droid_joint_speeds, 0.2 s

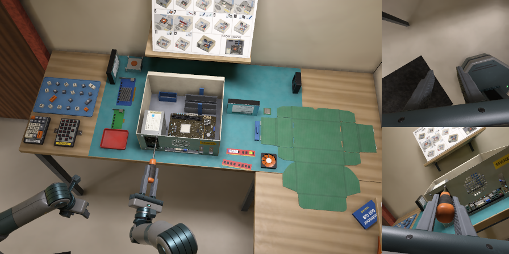R joints 137 -15 -141 116 -143 83 13, 695 54 1009, 100 0 0, 0 -78 -62, 29. L joints 112 57 -85 114 -69 106 -126, 499 319 961, 0 0 -100, -12 -99 0, 50. Torso joints 505. Base. Camera 206 -177 2401, 45 6 -89, 11 -99 -1

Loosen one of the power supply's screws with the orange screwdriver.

[0.00, -0.01, -0.03, 0.00, -0.04, 0.00, -1.80, 0.84, 0.00, 0.01, 0.00, 0.01, 0.00, 0.00, 0.00, 0.61, 0.002, 0.000, 0.000, 0.00]
